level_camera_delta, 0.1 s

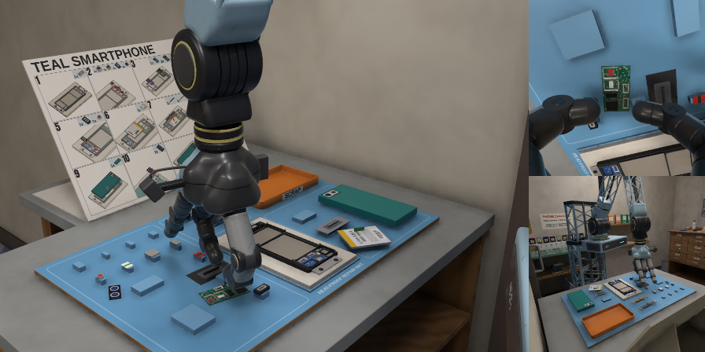R -55 400 676, 0 100 2, -47 -1 89, 29, tips 0 -28 158, 30 122 159, 0 25 161, -30 122 159. Camera 1308, 0 37 93, 100 0 0

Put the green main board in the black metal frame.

R496522498500501502500t500500500i500503497m500500500r500503497
